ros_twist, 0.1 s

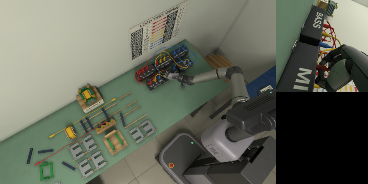R 599 -202 55, 88 -18 -44, 35 87 35, 0, tips 9 30 89, 16 46 91, 5 38 53, -9 36 47. Base. Camera 224 442 1329, 28 -28 -92, -68 -73 1

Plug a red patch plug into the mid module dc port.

twist: {linear: {x: 0.000, y: -0.002, z: 0.027}, angular: {x: -0.42, y: 0.20, z: 0.04}}
gripper: {position: 0.000}
thumb: {thumb_x: -0.015, thumb_y: -0.085, thumb_z: 0.041}
index: {index_x: -0.019, index_y: 0.095, index_z: 0.045}
middle: {middle_x: 0.000, middle_y: -0.001, middle_z: 0.031}
ring: {ring_x: 0.000, ring_y: -0.005, ring_z: 0.020}
cmd_vel: {linear: {x: 0.000, y: 0.000}, angular: {z: 0.00}}
